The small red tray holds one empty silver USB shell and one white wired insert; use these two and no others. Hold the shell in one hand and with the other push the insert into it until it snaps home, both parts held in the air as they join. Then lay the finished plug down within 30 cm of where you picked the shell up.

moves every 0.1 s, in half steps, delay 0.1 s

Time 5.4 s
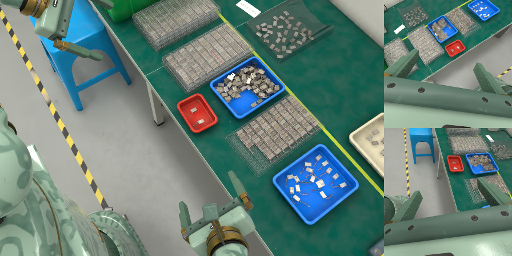C565 R504666294484557580583465542110e519676191 L450637373574567506485525404110e354643388

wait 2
Le510510504
Le519520507
Le525524509
R498498499 L498498499e527528510
R498498499 L498498499e530528509
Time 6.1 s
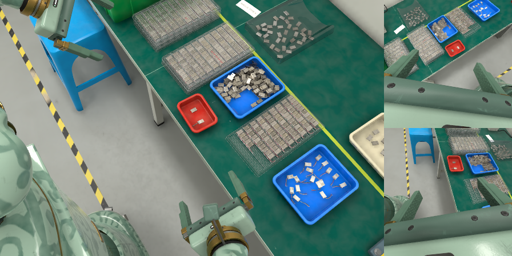C565 R504666294484557580583465542110e519676191 L450637373574567506485525404110e357646390

Le537528509
R503500502500500500460 L506502502499498502460e539524510
R515504514501500498460 L537516516492492505460e532500513
R527506529501500498460 L569534529486484508460e533480516
R530512538502502497460 L584550532484478511500e557488519
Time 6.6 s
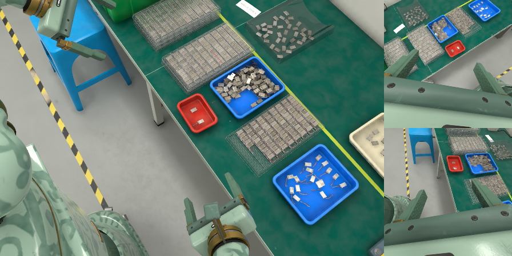C565 R506666295484557580583464542070e519677194 L455639375572569506488521403110e368650393

R528516541502502497460 L588560522484478511500
R521522542503502495473 L583570507483478513460
R514524542505502496500 L578576497483476513460
R508528540505502496500 L570580490484476514460
R503530540503502495500 L568582486484478514483
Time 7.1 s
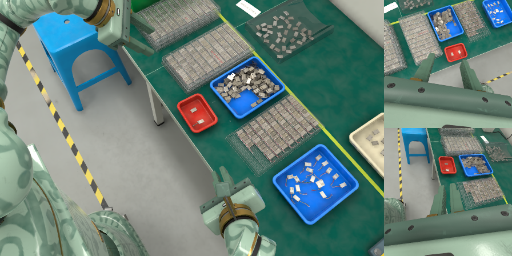C565 R512672306487556582583460540009e519681201 L476657379562578508507505400026e389656396

R503532540503504495500 L566586485483478515500
R504532538503504495500 L564586484484478518500e567512490
R503534537503502495500 L559588481484478521500e563494494
R501534536503502495500 L557590477485478524500e565486494
R501534536505502496500 L552592474486480526500e570494487
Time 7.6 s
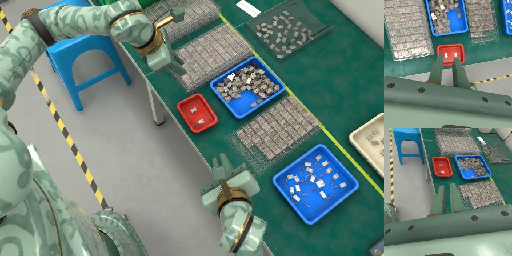C565 R513680316491554583582456538009e517685207 L492677375549587507524495403019e403659394

R502534534505502496500 L547594470487480528500e574496480
R501532532503502495500 L537592467488482530500e574496476
R500528526502502497500 L529586466490484531500e575498471
R501524522502502497500 L521580463492488535500
R501520517 L513572464495490535500
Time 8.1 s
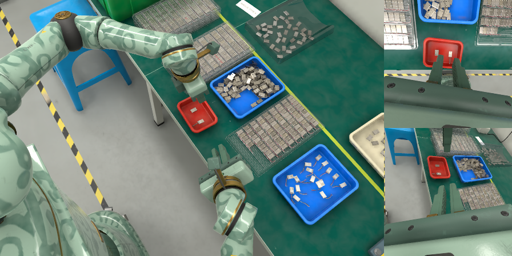C565 R513690325494552585580452535009e513691213 L504703367520598502543493410019e427658387

R500512512 L506556468496494528500
R500508507 L499538476498498522500
L497518486
R499500502 L499506494
L498500499500500500500
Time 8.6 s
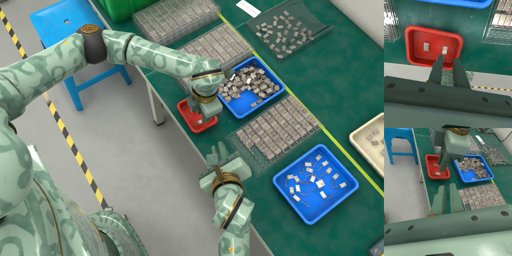C565 R514693328495552585580451534009e512692214 L505714361500600500547500411019e435659381

hold
L500498500
hold
R498498499
R497498498
hold
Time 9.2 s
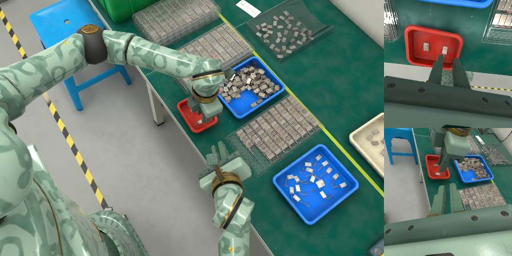C565 R513692328495552585580451534009e512692214 L505714361500600500547500411019e436659381

hold
hold
R500498500 L500520504500496500500
L499542509500494500500e497510498
L496552510500494500500
L497546508500494500500
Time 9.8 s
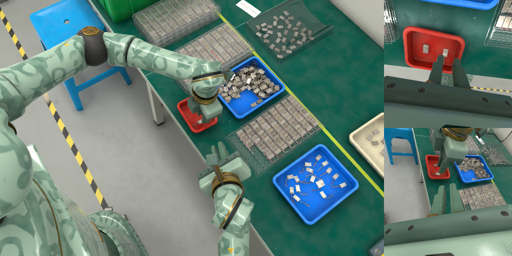C565 R513692328495552585580451534009e512692214 L505718362500600500548500412019e435660381

L498536506
L501524503
L500512500
hold
hold
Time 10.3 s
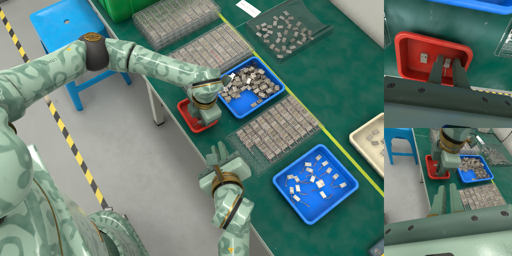C565 R513692328495552585580451534009e512692214 L505726363500600500551500414019e435664379

L498500499
L498498499500500500481
hold
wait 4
L500494500
L498472499498498499500
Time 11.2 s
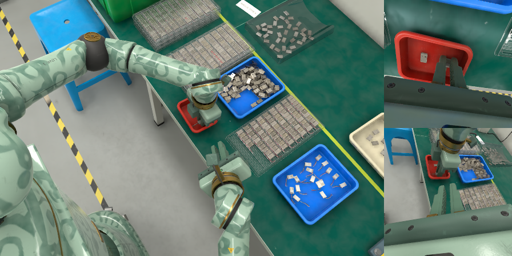C565 R513692328495552585580451534009e512692214 L505726363500600500551500414010e435664379

L498448496497492498500
L499432490490484496500
L502428482484474495500
L503440481481470493500
L503456481479470492500
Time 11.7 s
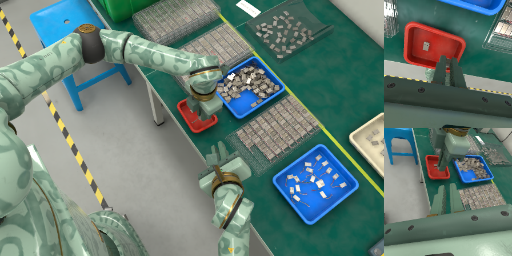C565 R513692328495552585580451534009e512692214 L505712360504600492562491422010e432659383

L503470481478468493500
L503474481478468493500
L501480479479468492500
L503482481479468492500
L503486481481470493500
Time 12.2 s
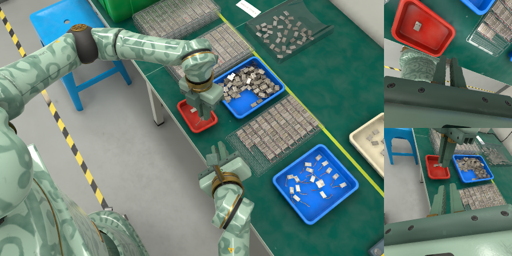C565 R513692328495552585580451534009e512692214 L506705356516596477580474446010e427664384

L505486482481470493500
L503488481479468492500
L503488481479468492500
L505490482479470492500
L505490482481470493500
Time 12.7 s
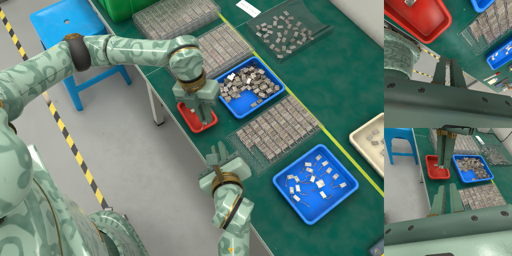C565 R513692328495552585580451534009e512692214 L507702351529590467588462473010e422670383

L506490480481470493500e478542482
L506490480479468492500e479542480
L507490478479468492500e479540480
L508490476479468492500e482538479
L510488473481470493500e487538473
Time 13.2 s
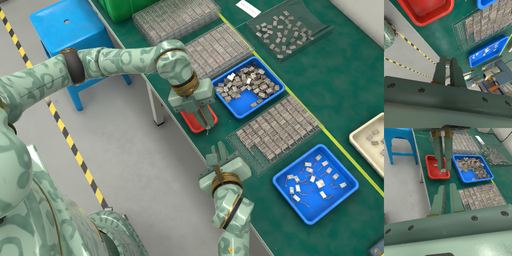C565 R513692328495552585580451534009e512692214 L508699347545581462588453506010e417680379

L511490467482472491500e490538470
L513492464485476493500e498532470
L515496465489482495500
L510498476
L502500489498498499500
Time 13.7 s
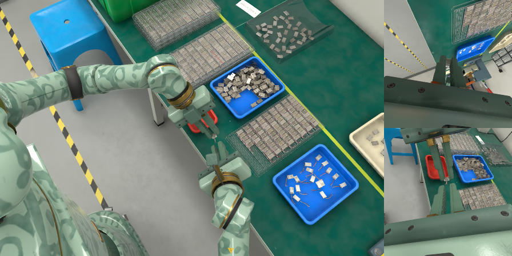C565 R513692328495552585580451534009e512692214 L512698339559572463581451533010e416689372

hold
hold
R501508503501500498505 L500498500
R504514509
R502516515
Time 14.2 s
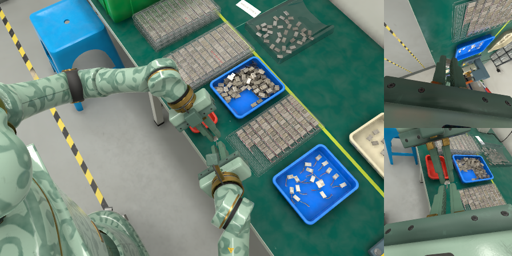C565 R514693328495552586580450534014e511693215 L512698337559572463580451534010e416689371

R499512516500500500494
R498510515
R499508513
R500504512
R500502507
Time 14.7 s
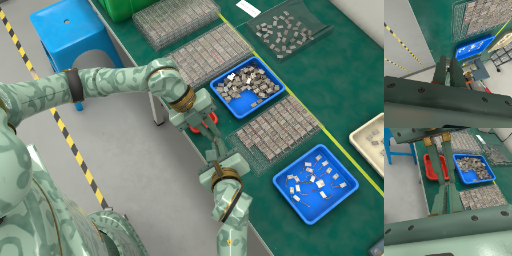C565 R514697332495551586580451534007e510693218 L512698337559572463580451534010e416689371

hold
hold
R498500499500500500493
hold
hold
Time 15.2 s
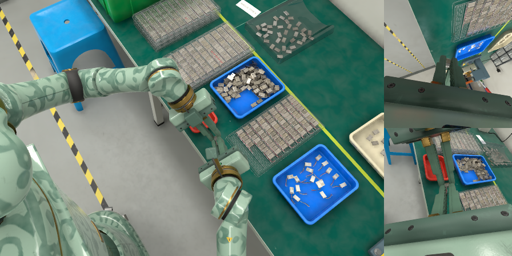C565 R514697333495552586580451534001e510694218 L512698338559572463580451534010e416689371

hold
hold
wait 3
L498500499500500500510
hold
hold
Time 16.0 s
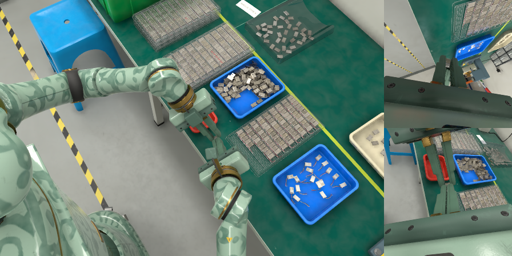C565 R514697333495552586580451534000e510694218 L512698337559572463580451534020e416689371

hold
L492494509502504501500
L479488529508512503500
L472488541514520504500
L473492542517528506500
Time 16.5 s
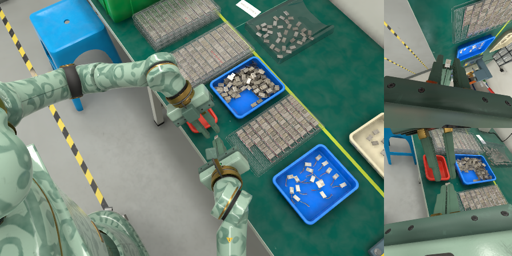C565 R514697333495552586580451534000e510694218 L509696342555574462583451525020e414686376

L479498537519530507500
L486502534521532508500
L485506531521532508500
L487506528519532507500
L489506529519530507500
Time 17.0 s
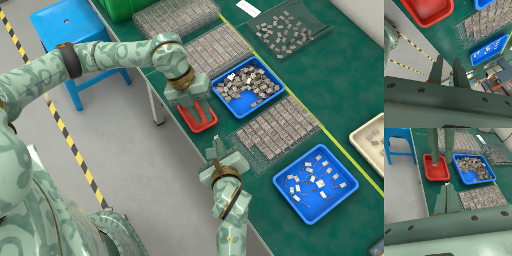C565 R514697333495552586580451534000e510694218 L505697350541583463589454495020e416677382

L490508527521530508500
L490508527521532508500
L491508525521532508500
L492508528519530507500
L492510528519530507500
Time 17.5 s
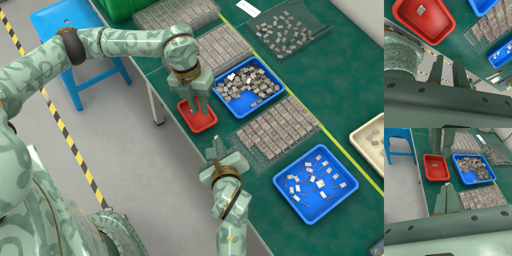C565 R514697333495552586580451534000e510694218 L503699358523593470585466460020e421665387

L492512528521532508500
L493512526522532507500
L493514526521532508500
L493518526519530507500
L495522527519530507500
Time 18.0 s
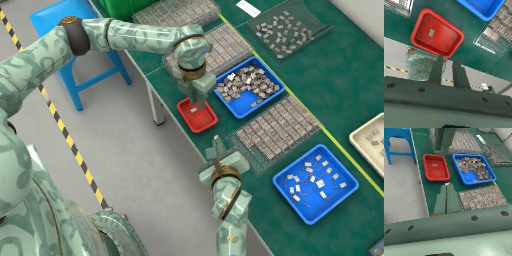C565 R514697333495552586580451534000e510694218 L501702364511598481573480435020e424659388

L495526527522532507500
L495536527522532507500
L493550526519530507500
L493556522516524505500
L497550512510514504500
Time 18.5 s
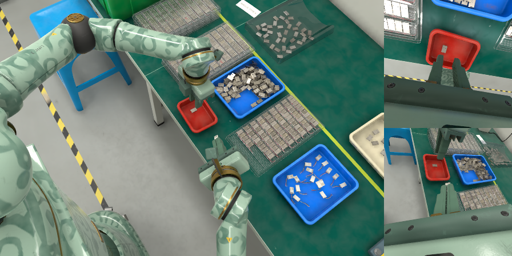C565 R514697333495552586580451534000e510694218 L499714372501600498552498414020e428657386

L500536504
hold
hold
L498498499
hold
hold
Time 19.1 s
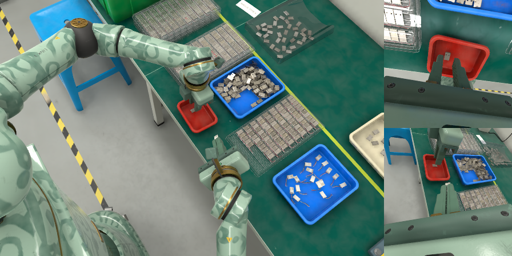C565 R514697333495552586580451534000e510694218 L499719373500600500550500413020e429658385

L497520501500498500500
L497538501500494500500
L498540499
L500524500
L500510500501498498500
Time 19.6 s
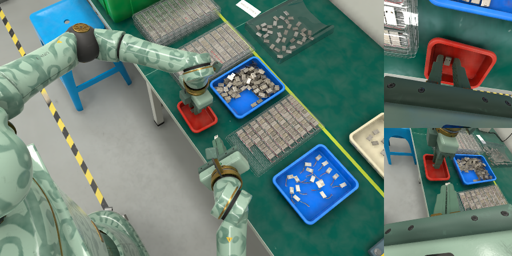C565 R514697333495552586580451534000e510694218 L499725373499600500552500415020e428662384

hold
hold
hold
L498500499500500500480
hold
hold
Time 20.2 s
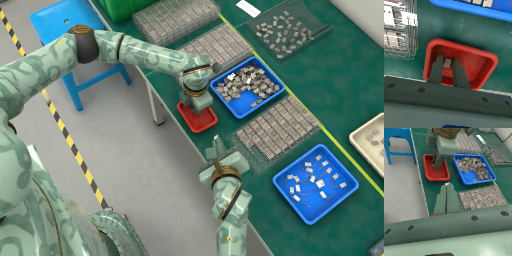C565 R514697333495552586580451534000e510694218 L499726373500600500553500415011e428662384

hold
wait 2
L499484497
L500458496496496500500
L503438492492488497500e496482510
L502432485486476496500e494488510
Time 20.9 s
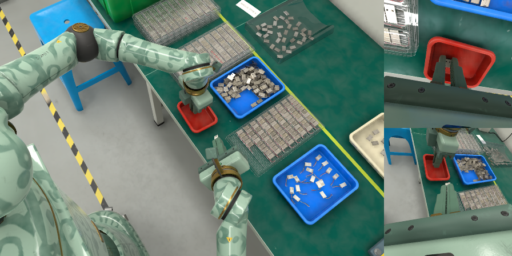C565 R514697333495552586580451534000e510694218 L499723372500600499554499416011e428661385

L504442479482468495500
L505454477479466496500
L505468477479468496500
L503476476479468496500
L505482477482466495500
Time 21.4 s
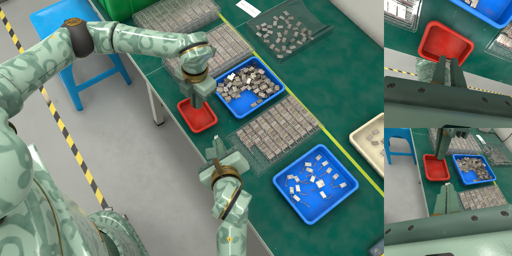C565 R514697333495552586580451534000e510694218 L501709368506599484573485433011e426660387

L507484478482466495500
L507486478480468494500
L505490477480468494500
L505492477480468494500
L507492478479468496500
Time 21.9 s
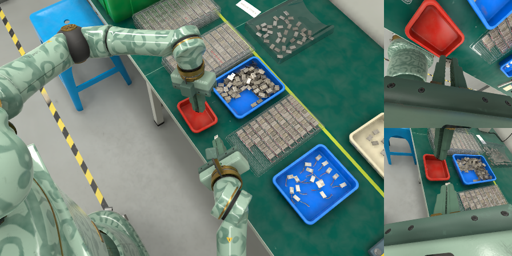C565 R514697333495552586580451534000e510694218 L502705362517594471588472462011e422666386

L507492478479468496500
L507494478480466494500
L507494478482466495500
L508492479480466494500
L509492478480468494500
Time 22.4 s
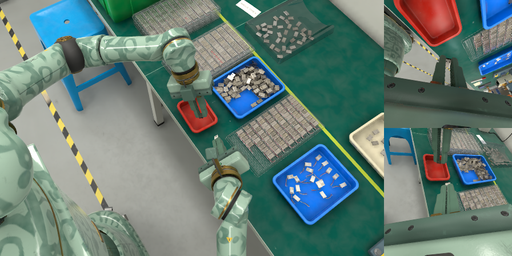C565 R514697333495552586580451534000e510694218 L504704356533586461593464498011e416675383

L508494476480468494500
L509494475482468495500e484542473
L510494476482468495500
L513494472480466494500
L513494468480466494500
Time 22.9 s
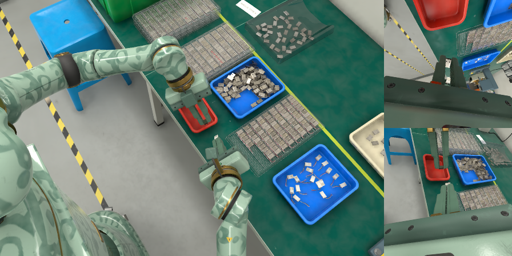C565 R514697333495552586580451534000e510694218 L507702351547578459588462528011e413684378

L515494465482472495500
L517496461486478496500
L513498468492486497500
hold
L500500496498498499500
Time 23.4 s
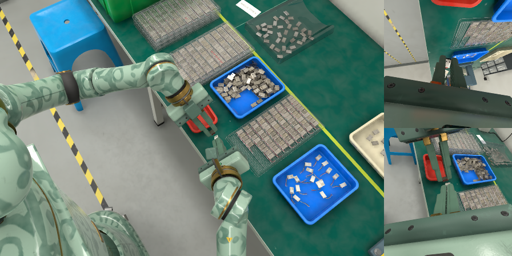C565 R514697333495552586580451534000e510694218 L511702342560570461577465553011e412692370

hold
hold
R497500501
R495502504
R494504506
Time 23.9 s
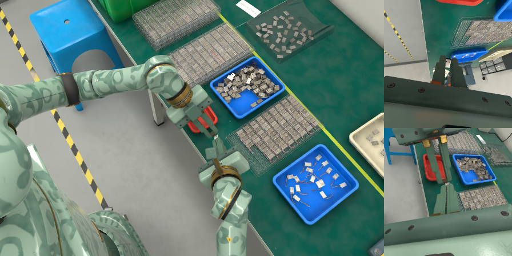C565 R513697333495552586580451534000e510694219 L511702342560570461576465554011e412692370

R494504506
R495504504
hold
R498502499 L499498497503502499500
R497502498 L499498497507508497500
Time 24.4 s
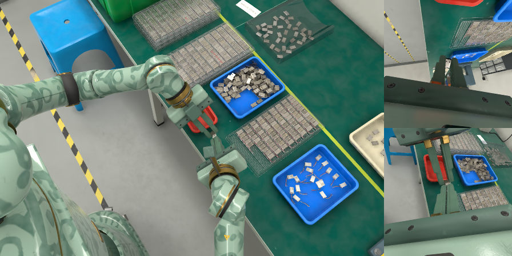C565 R513698334495552586580451534000e509694219 L511702342560570461576464554011e412692370

R497502498 L499498497510514492500
R496502500 L498498499511516490500
L498498499513516491500
R497502501 L500498500513514491500
R497504501 L501498498513514491500
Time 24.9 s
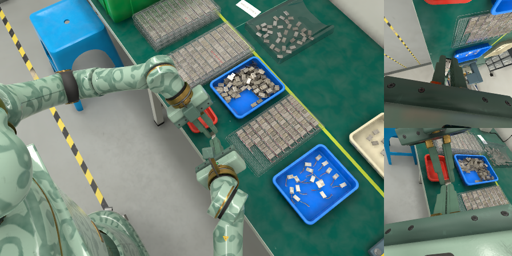C565 R512698334495551586580450534000e509695219 L511702342560570461579456542011e412691372

L498498499510514492500
R498502503 L499496497508510495500
R501504506
R503502507500502500500 L499498497497498501500
R499498497500500500500 L498498499500500500500
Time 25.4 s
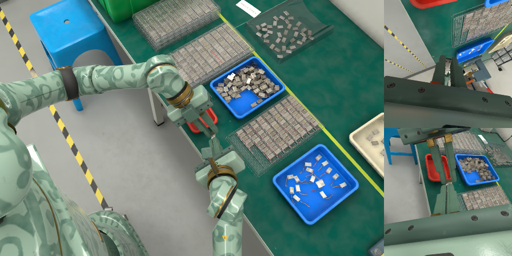C565 R512699334495551586580451534000e509695219 L511702342560571462580449531011e412690373

R499498497500500500500
hold
hold
hold
hold
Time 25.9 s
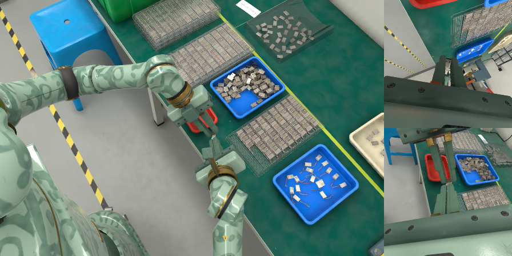C565 R512699334495552586580451534000e509695219 L511702342560571462580449531011e412689373

hold
R499498497
R500496496 L498500499497498501500
R500494496502500501500 L500500500492492505500
R502494497 L500500500487484509500
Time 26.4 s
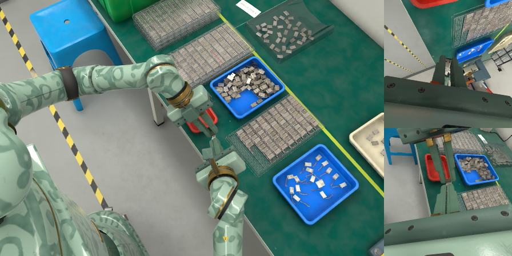C565 R512698333495551586580451534000e509695218 L511702342560570461580451534011e412690373

R503496499 L500498500485482509500
R503496499 L498498499487484509500
hold
R500498500
hold
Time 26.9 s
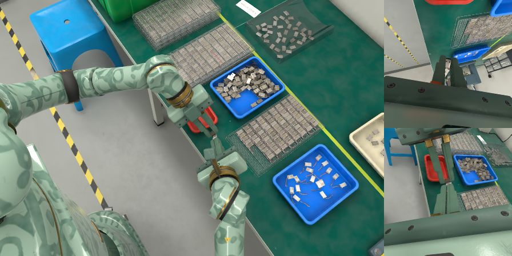C565 R513698333495551586580451534000e509694218 L511702342560571462579458546011e412691372

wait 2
R497500501
R496504502
R498504503
R498504503
R497502501
hold
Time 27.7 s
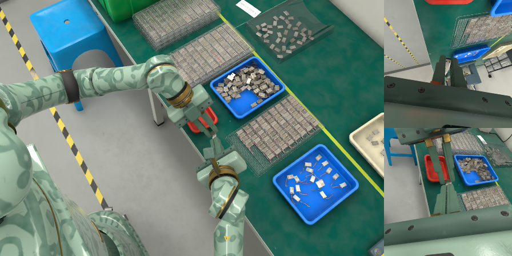C565 R512699334495551586580451534000e509695219 L511702342560571462579458545011e412691372

R497500498
hold
hold
hold
R498502499 L500498500501502498500
